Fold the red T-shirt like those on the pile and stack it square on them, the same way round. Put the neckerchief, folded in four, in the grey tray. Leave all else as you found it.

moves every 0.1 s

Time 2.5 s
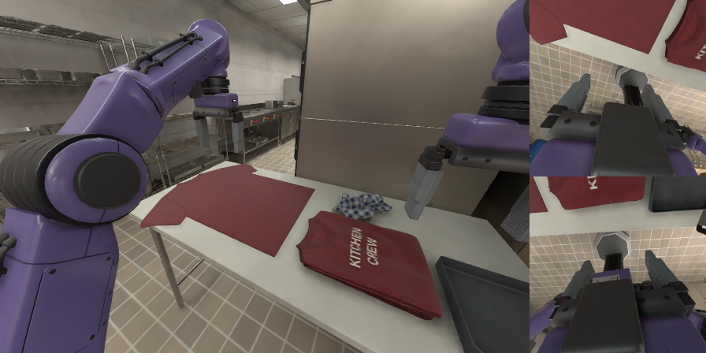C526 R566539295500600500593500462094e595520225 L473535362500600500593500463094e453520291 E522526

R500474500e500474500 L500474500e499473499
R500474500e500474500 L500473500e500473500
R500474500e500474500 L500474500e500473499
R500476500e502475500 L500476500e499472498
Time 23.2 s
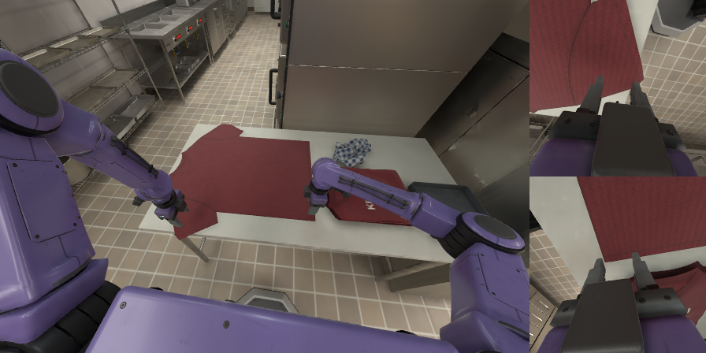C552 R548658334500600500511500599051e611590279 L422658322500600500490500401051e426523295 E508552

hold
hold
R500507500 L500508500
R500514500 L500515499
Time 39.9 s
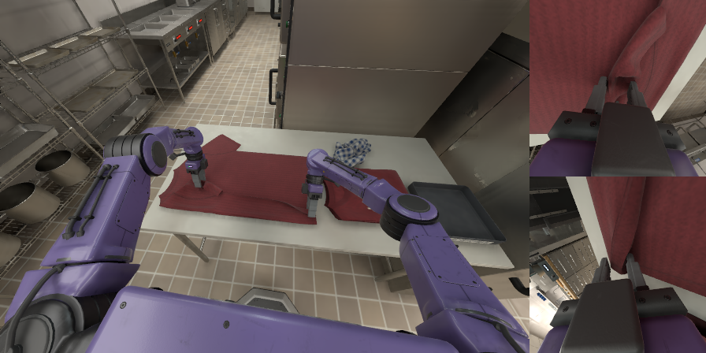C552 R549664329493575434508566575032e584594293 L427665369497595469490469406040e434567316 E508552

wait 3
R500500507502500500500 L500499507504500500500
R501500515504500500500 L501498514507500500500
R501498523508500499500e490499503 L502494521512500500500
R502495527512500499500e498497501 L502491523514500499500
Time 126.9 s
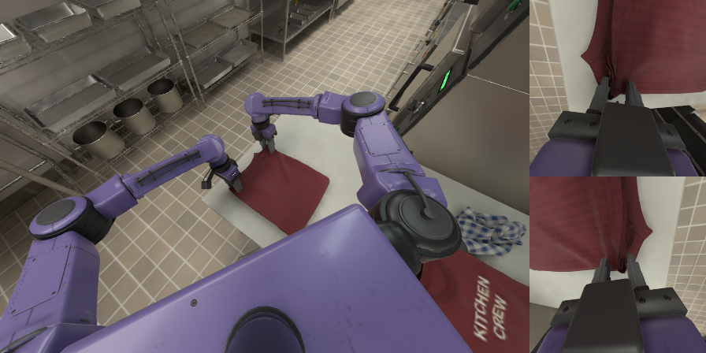C562 R507659368521596484422527557033e563579335 L473659322522596485578473444033e405589270 E475562

R482502513506500508500e499507499 L482503513507500508500
R479503515506500508500 L479503515506500508500
R478503515506500508500 L478503515506500508500
R482502512506500508500 L482502512505500508500
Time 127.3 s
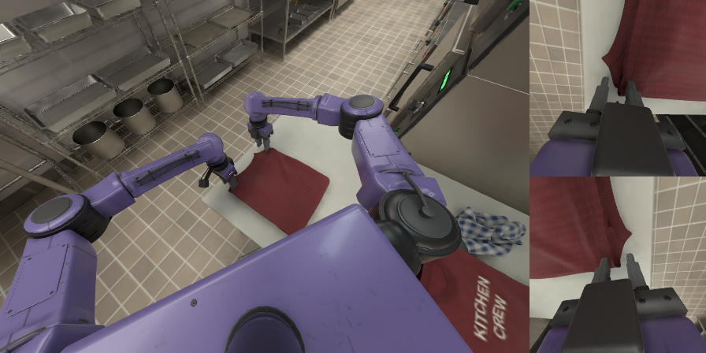C562 R500660374511599492420513558033e562581335 L466660327511599493580487442033e405587271 E475562

R488500509505500507500 L487501509505500507500
R494498504504500505500 L493498505503500505500
R498495501502500503500 L497495501502500503500
R499491500501500502500 L499491499501500502500e497498498
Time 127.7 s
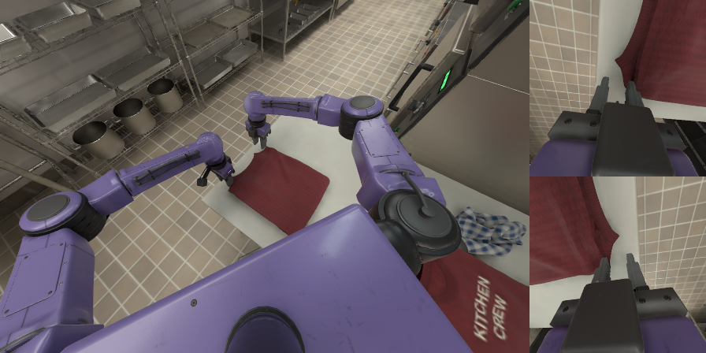C562 R497660376504600497419505559033e562581335 L463660329504600497581495441033e405585271 E475562

R500487500501500502500 L499488497e496497498
R500484499 L499484497501500501500
R500481498501500501500 L499481496501500501500
R501478497501500501500 L499478495501500502500
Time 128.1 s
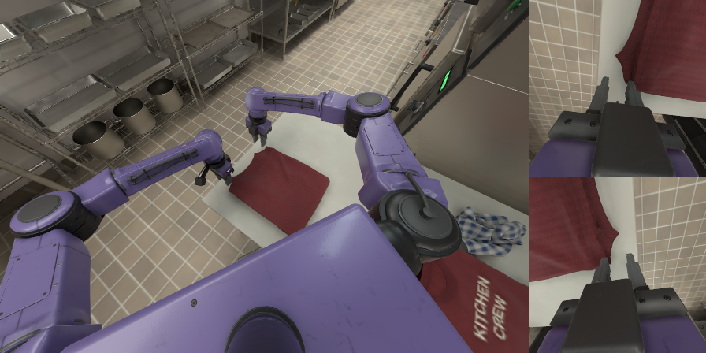C562 R497655376502600498419503559033e565579335 L462655329503600499581497441033e403583271 E475562

R501475497 L500476494
R502475496501500501500e511492499 L500475494501500501500
R503476497501500501500 L501476494501500501500
R503480497 L501479495e495489498
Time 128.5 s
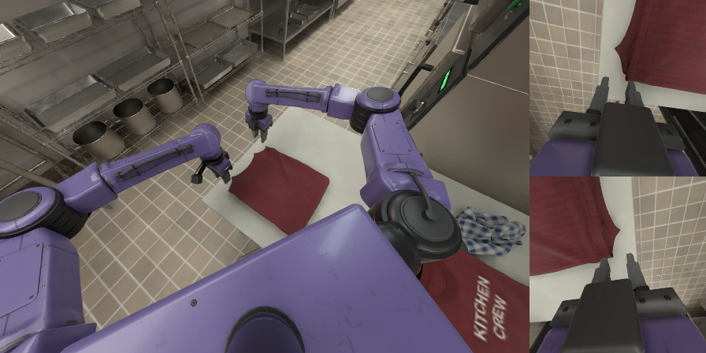C562 R497647375501600499419501559033e569575335 L462648327501600500581499441033e401577270 E475562

R503484498500500501500 L501484495e497492499
R501490498 L500490497e498496499
Le500499500
hold
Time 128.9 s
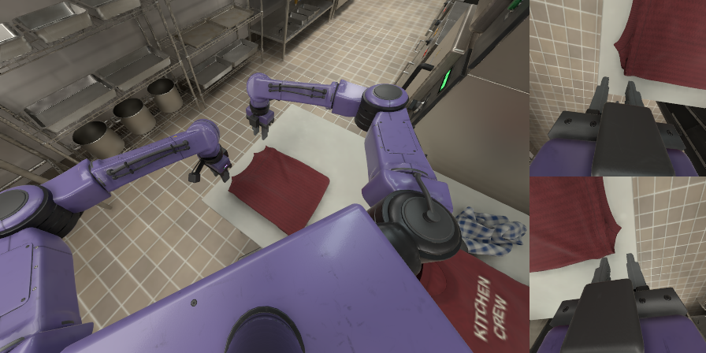C562 R498642374500600500419500559033e570573334 L463642325501600500581500442033e400575270 E475562

hold
hold
hold
B493500497
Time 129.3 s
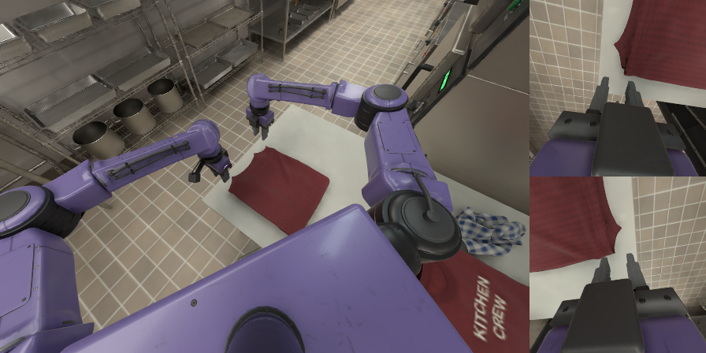C562 R498642374500600499419500559033e570573334 L463642325500600500581500441033e400576270 E475562

B481500491
B466501483
B454501476
L504497495 B444502471
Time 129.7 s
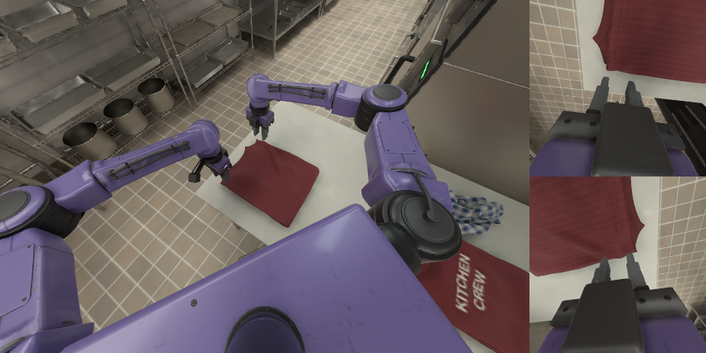C562 R498643373500600499419501559033e568573337 L463643325501600500581499441033e399576271 E475562

R503497497 B437502469
B434502467
B434502469
B437502469
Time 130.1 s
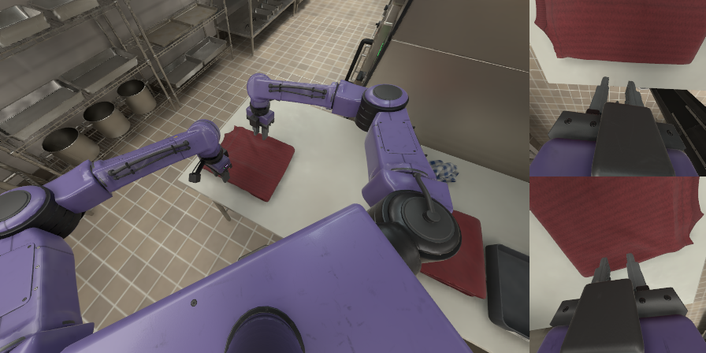C562 R498642374500600499419500559033e570573334 L463642325500600500581500441033e400576270 E475562

B443502472
B452501477
B464501484
R496502502 B478500490
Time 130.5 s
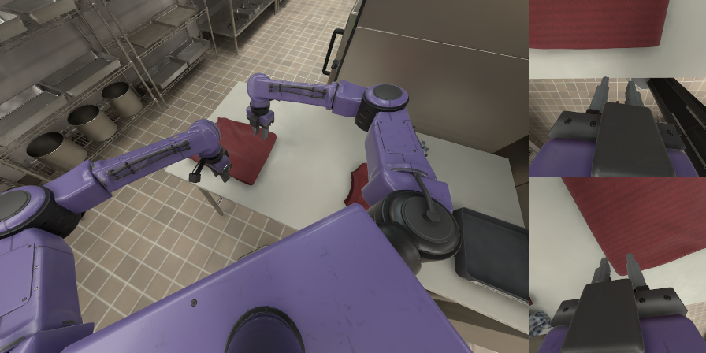C562 R498642374500600500419500559033e570574336 L462642326500600501581500442033e399576271 E475562

hold
R497503503
hold
hold
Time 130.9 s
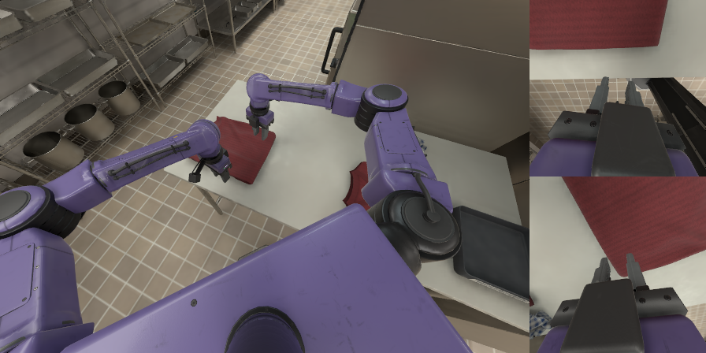C562 R498643373500600499419501559033e571573334 L463643325501600500581499442033e401576269 E475562

L501499498
hold
hold
hold
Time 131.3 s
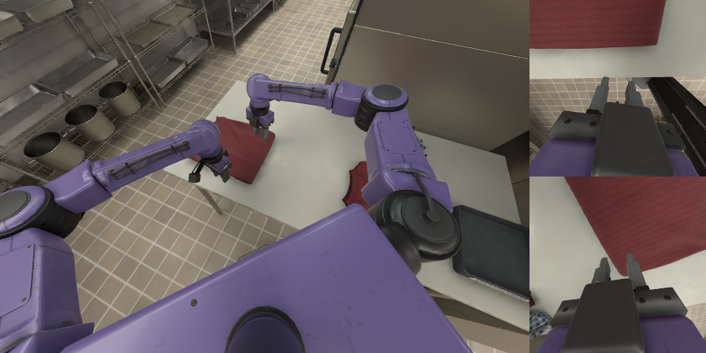C562 R498642374500600499419500559033e570573335 L463642326501600500581500441033e400576270 E475562

hold
hold
hold
E499497
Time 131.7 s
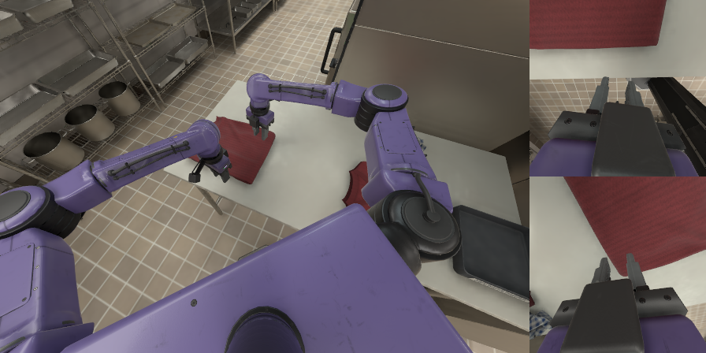C562 R498642374500600499419500559033e570574335 L462642325501600500581500442033e400576270 E475562

E495482
E489465
E487456
E489465
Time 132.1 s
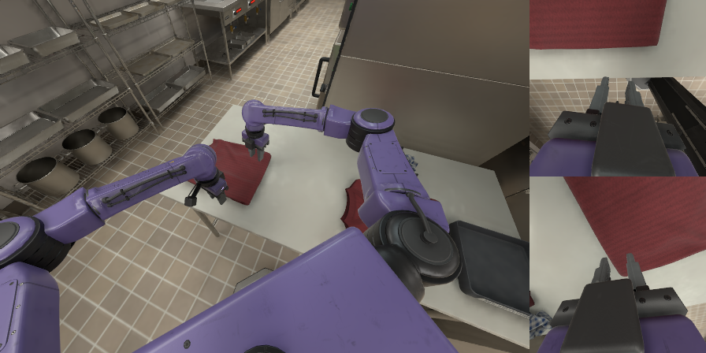C556 R493644372500600499417500556033e567575335 L460644322501600500583500444033e399578265 E473556

hold
hold
hold
hold
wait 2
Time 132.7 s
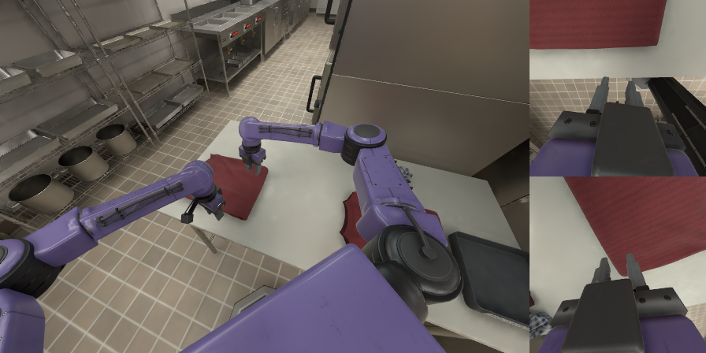C552 R490646370500600499416500554033e565577335 L458646320501600500584500446033e399579261 E472552

R502500503500499501518 L506500503500499501518
R505500506501498501500 L513500508501498501500
R508501510501496502500 L522501513501496502500
R510503512501495502500 L528502516501495502500e526501518
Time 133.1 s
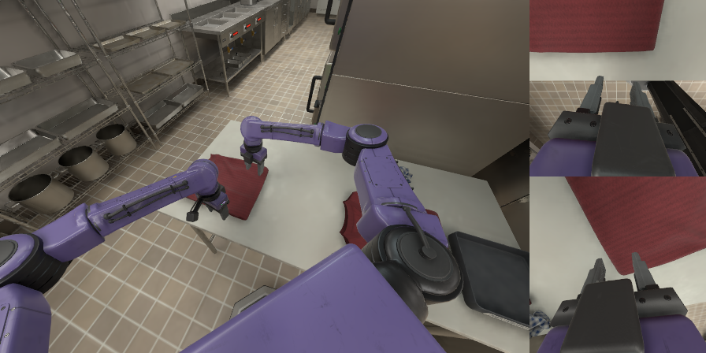C552 R492646372499600500415499552051e566577335 L461646322500600501585501448051e402578264 E472552

R511504513501494503500 L530504517501494503500e529502518
R510505513502494503500 L528505516501494503500e530503517
R509506512502494503500 L526506515502494503500e529502515
R508508511502494502500 L524507514502494503500
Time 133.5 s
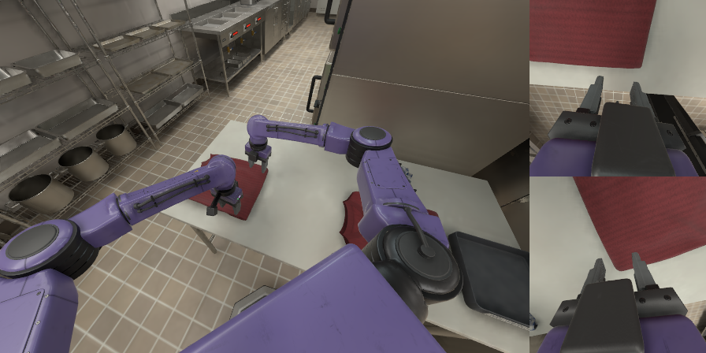C552 R494647376496600501412496547051e569578334 L470647327496600501588504453051e413579270 E472552

R508509510502494502500 L522509513502494502500
R507509509502494503500 L519510512502494503500
R507510507502494503500 L517511511502494503500
R506512506501494503500 L515512509502495503500
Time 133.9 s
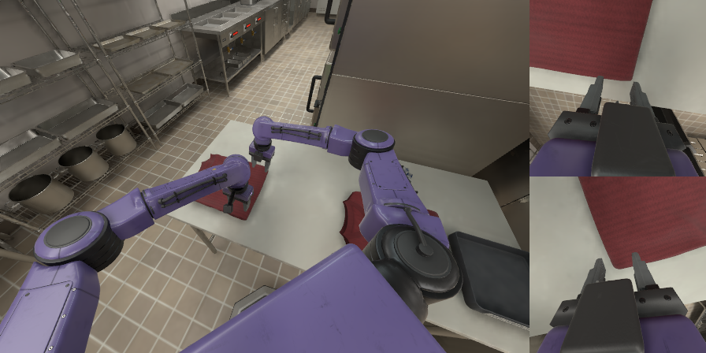C552 R497651380492600503408492539051e571580333 L478651332492600503592509461051e422580274 E472552

R506515505501496503500 L514514508501496502500
R505518504501498503500 L512518507501498502500e521513504
R504523503502499503500 L509523506502499503500e518514502
R503526502 L507527505e518516502
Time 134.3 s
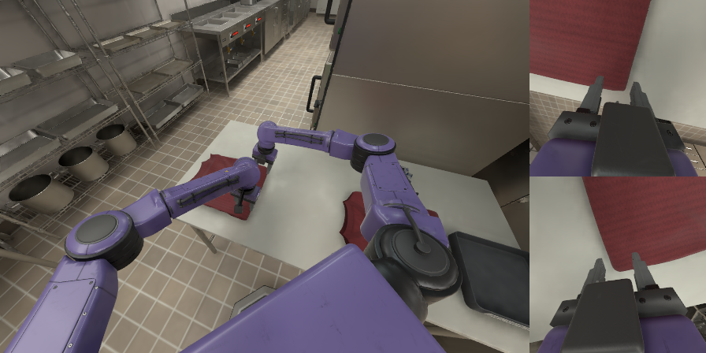C552 R499656381489599504407488536051e573583333 L482656335489599504593511464051e430583276 E472552

R502527501501500502500 L504527503e514515501
R500524500 L502524501e508513499
R500520500 L500519500e505511499
R499514500 L499514499e503508500
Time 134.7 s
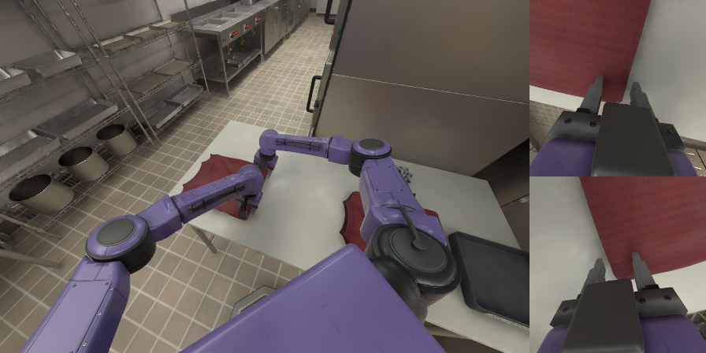C552 R500665382487599505408486535051e572586332 L483665336487599505593513465051e433588276 E472552

R500509500 L500508499e502505500
L500504500500500501500
L500501500
hold
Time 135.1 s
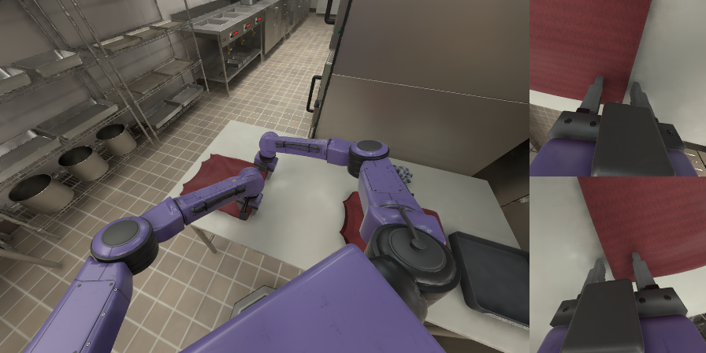C552 R500668382487599505408486536051e572587332 L483667336487599505592514464051e435589276 E472552

hold
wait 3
R500501500 L500502500
R499503500 L499503500
R499504500 L499504500
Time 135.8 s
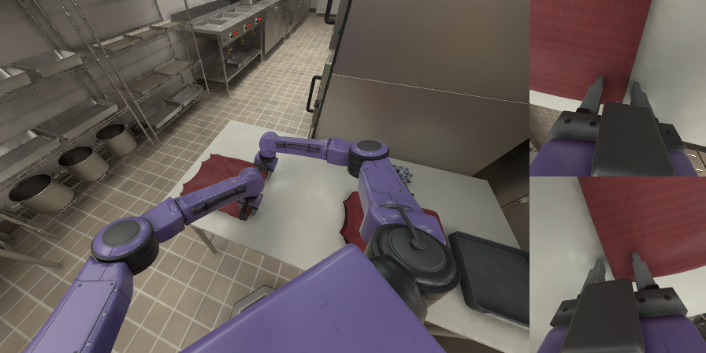C552 R500668382487599505408486536051e571587332 L483668336487599505592514464051e435589276 E472552

R499505500 L499504500
R499504500 L499505500
R499504500 L500505500
R500503500 L499505500
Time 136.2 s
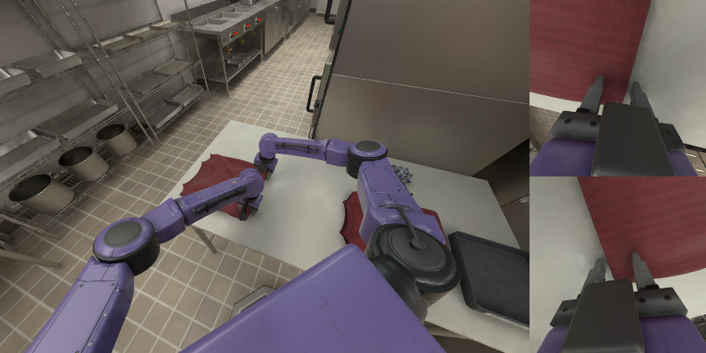C552 R499669382487599505408486536050e571588333 L483669336487599505592514464051e435590276 E472552

R500503500 L499505500
R500503500
R499504500 L499504500
hold
hold
R499504500
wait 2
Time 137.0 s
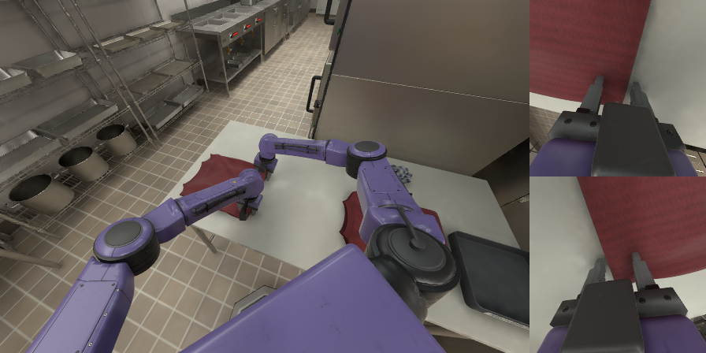C552 R499669382487599505408486536051e570588333 L483669336487599505592514464051e435590276 E472552

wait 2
R499504500500500500497 L499504500500500500497
hold
R499504500500500500497 L499504501500500500497
hold
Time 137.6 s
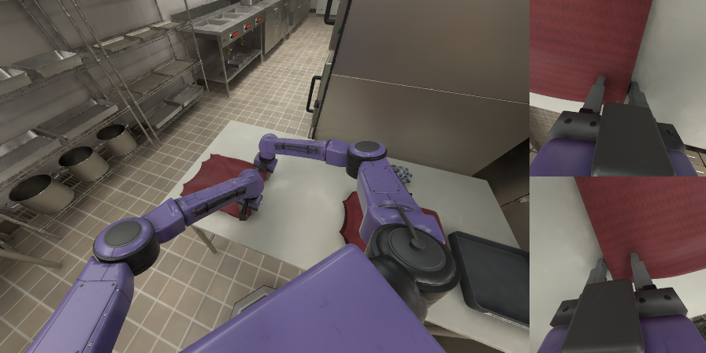C552 R499670382486599506408485536046e571588333 L483669336487599506592515464045e435590276 E472552

R500504501499500499497 L499504501499500499497
hold
R501504500499500499497 L500503500499500499497
R501504500 L500504500
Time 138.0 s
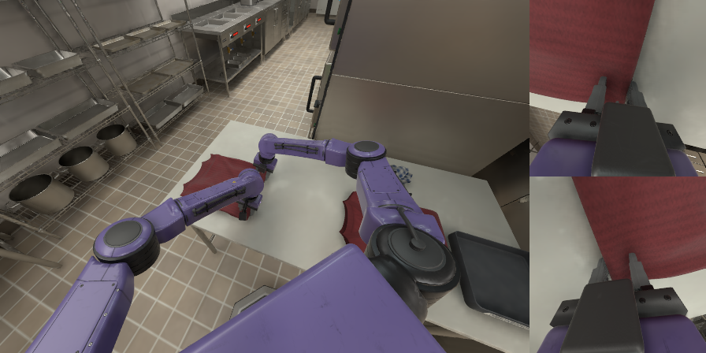C552 R499669383487599505408485536040e570588333 L483669337487599505592514464040e435590276 E472552

R502504500500500499497 L501504500500500500497
hold
R502505500499500499497 L501504500500500499497
hold
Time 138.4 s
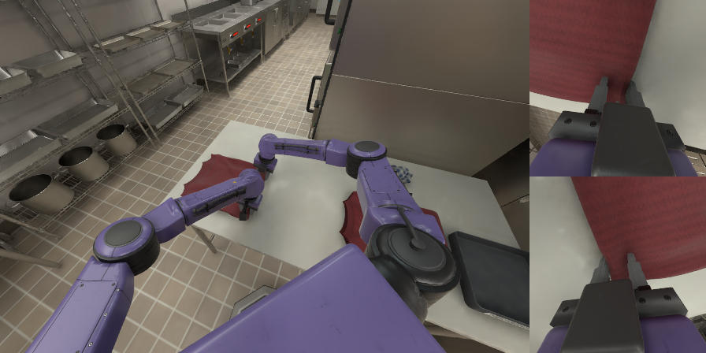C552 R499669382486599506408485536036e571588333 L483669337486599506592515464035e435589276 E472552

R501505500499500499497 L501505500499500499497
hold
R502505500500499499497 L501504499499500499497
hold
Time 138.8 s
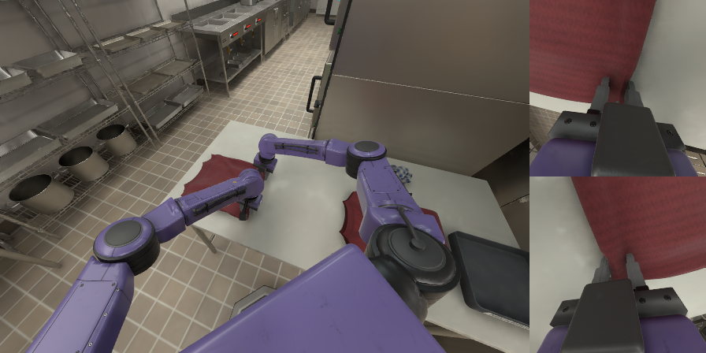C552 R499669382486599506408485536032e571588333 L483669337486599506592515464031e435589276 E472552

L501504500499500499497
R501505501499500499500
L501505500499500499497
R501505501499500499497
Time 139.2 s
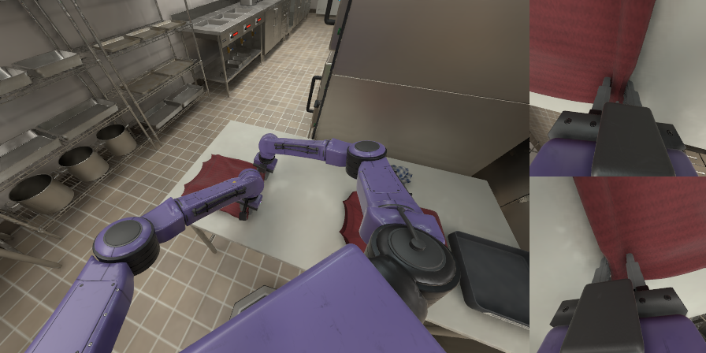C552 R499669383486599506407485535032e571588333 L483669337486599506592515464027e435589276 E472552

R500505501499500500496 L500504500499500500500
hold
R499505501500500501500 L499504501500500501500
R499505501 L498504501
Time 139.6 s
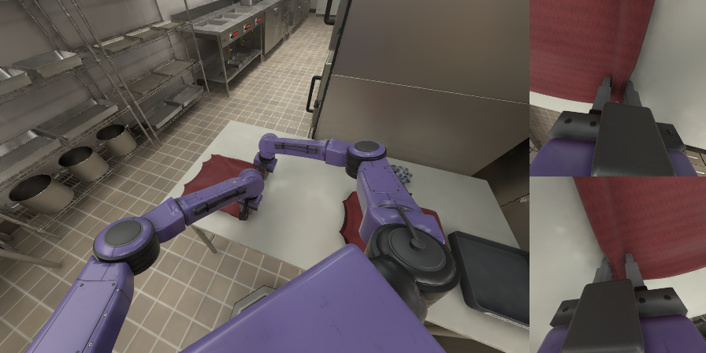C552 R499669383485599505408484535029e570588333 L482669337485599506592516464027e435589276 E472552

L498504501
R498504502500500501500 L497504501500500501497
L497504502500500501496
R497504502500500501500
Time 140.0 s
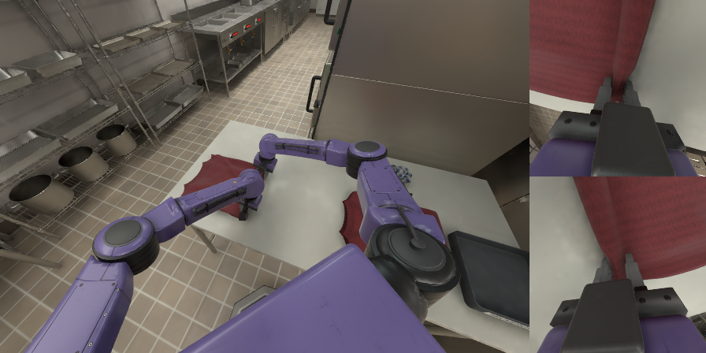C552 R498669383484598506408483535029e571588333 L482669337484598507592517465024e435589277 E472552

R497505502501500501497 L497505502500500501500
R497505502501500502496 L497504501500500502500
R498504501 L496504502
R498504501500500502497 L497504502500500502500
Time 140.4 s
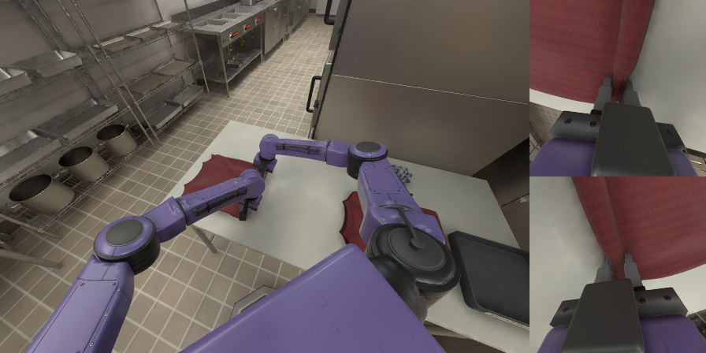C552 R497669383482598507408480534025e571588333 L481669337482598507592519465024e435589277 E472552

R498504502500501502500 L496504502500500502500
R498505502500501502497 L496504501501500503500
R498504502501500502500 L496504502
R498504501501500502497 L496503502501499503500
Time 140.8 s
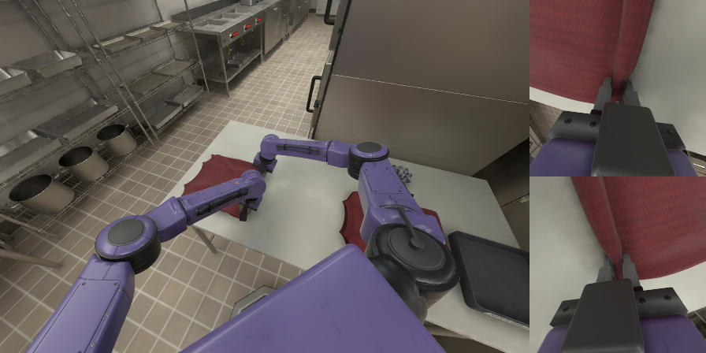C552 R497669383479597508409477535021e572588333 L480669337479597508591522465024e436588277 E472552

R498504501501500502500 L496503502501499503500
R498505502500500502497 L496504502
R498504502500500502500 L496504502500500502500
R498504502500500501497
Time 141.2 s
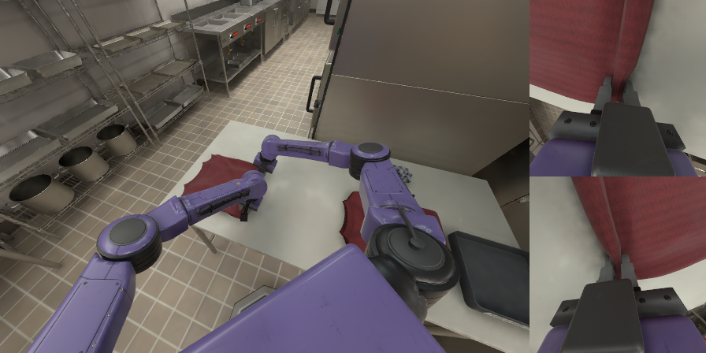C552 R496669384476597509410474534017e573589332 L480669338477597509591525466024e437588277 E472552

R497504502 L495503502500500501500
R497505502
L495504502
R498504501
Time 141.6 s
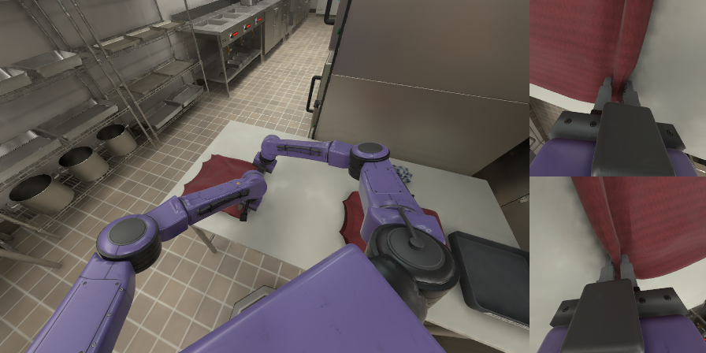C552 R495669384476596509410474534015e572589332 L479669338476597510590526466024e437588277 E472552

hold
hold
R499505501
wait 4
R499504501500500499493 L497504502500500500490
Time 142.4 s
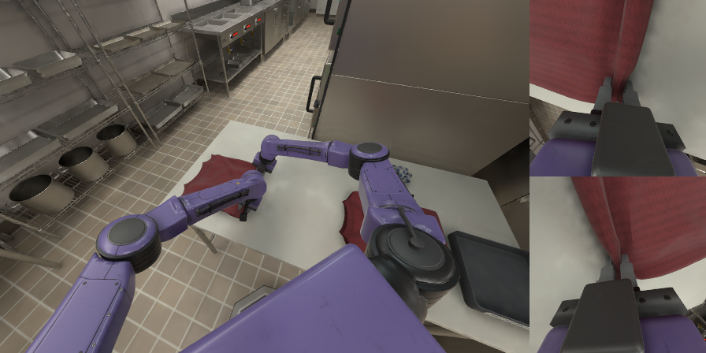C552 R495669384475596510410474534015e572589332 L479669338476597509590526466024e436588277 E472552

R499504501500500499493 L497503502500500500490
R500504501500500499495 L497503501500500500492
R500504501499500500495 L498503501499500500492
L498504501499500500493
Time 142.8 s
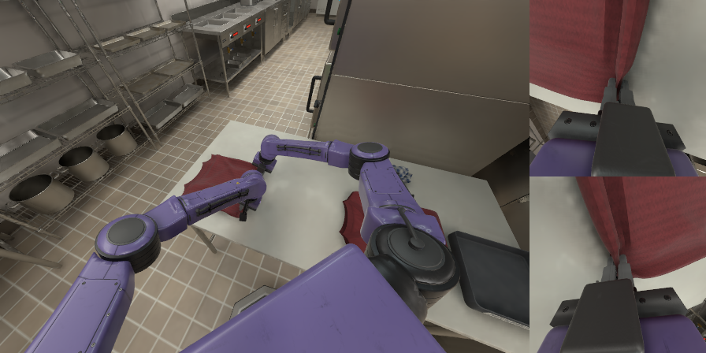C552 R495669384476596510410474534009e572589333 L479669338476597510590526466010e436587277 E472552

L499504502499500500495
L499504501
R500504501 L499504501500500500500
hold
